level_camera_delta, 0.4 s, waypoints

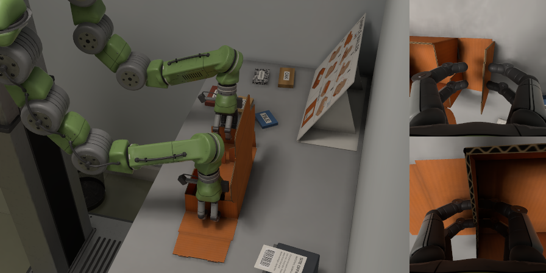R -29 1247 1121, 4 100 -1, 25 0 97, 0, tips 19 -8 128, 18 6 131, -18 7 125, -18 -9 127. L 16 1199 1409, -5 97 -24, 24 24 94, 32, tips 18 24 131, 18 -24 131, -18 -25 132, -18 24 131. Base. Camera 1253, -3 65 76, 100 4 0

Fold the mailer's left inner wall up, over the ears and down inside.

R494520501501500504500t499518487i500471474m500473483r500530481 L508507526512500498489t500497499i500505498m500501497r500495498 B500500500
